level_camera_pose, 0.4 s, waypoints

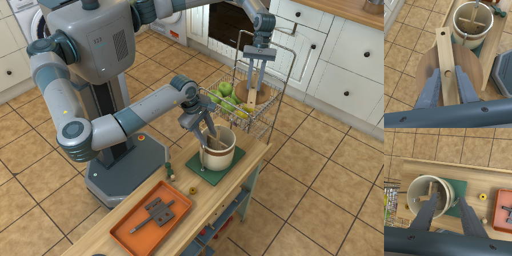R 59 832 700, 33 94 3, -62 24 -75, 46. L 260 808 956, -10 88 -47, -98 1 22, 32. Base. Camera 1090, 0 75 67, 100 0 0
R515708425533594503438524425046 L565702489490588453402501522032 B500500500

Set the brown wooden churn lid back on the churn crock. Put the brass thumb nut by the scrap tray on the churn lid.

R505731410515599501401515493046 L548702469480588457410501544000
